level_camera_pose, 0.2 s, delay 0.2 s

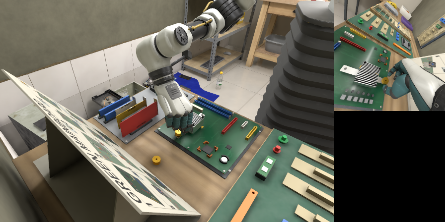R 38 398 424, -1 100 0, 58 1 -82, 17, tips 15 25 124, 15 69 126, 7 43 74, -10 40 66, -21 39 59. Base. Camera 441, 1 62 78, 100 -1 0
R509599356499600500558501418017t500500500i500500500m500500500r500500500l500500500 B500500500

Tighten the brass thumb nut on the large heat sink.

R510603356500600500580500440016r500500499
